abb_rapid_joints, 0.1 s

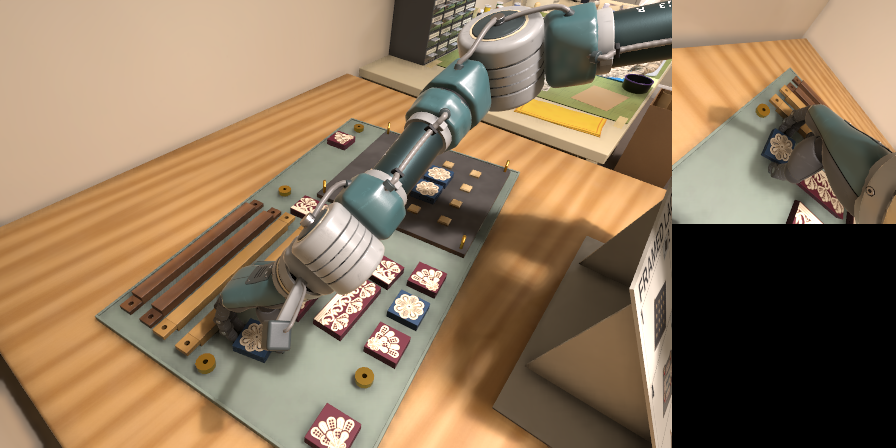R joints 72 5 -104 72 37 -65 90, 602 117 26, 0 0 -100, 100 -4 0, 52, tips 15 14 125, 24 80 126, 7 80 125, -10 40 66, -21 39 60. Torso joints 695. Base. Camera 407 396 522, 23 -71 -66, -94 -34 3
MoveAbsJ [71.8,4.5,-103.8,71.7,36.9,-64.7,89.6], vmax, fine, tool0;
g_MoveTo 51.5;
Set_thumb [15.0,13.6,124.7];
Set_index [23.8,80.2,125.5];
Set_middle [6.5,80.0,125.3];
Set_ring [-9.8,40.5,65.6];
Set_little [-21.4,39.4,59.8];
Set_torso [694.8];
Set_base [0.0,0.0,0.0];

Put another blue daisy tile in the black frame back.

MoveAbsJ [71.8,4.5,-103.8,71.7,36.8,-64.7,89.7], vmax, fine, tool0;
g_MoveTo 50.1;
Set_thumb [15.0,15.0,124.7];
Set_index [23.8,78.6,125.5];
Set_middle [6.5,79.4,125.3];
Set_ring [-9.9,40.7,65.2];
Set_little [-21.3,39.4,60.0];
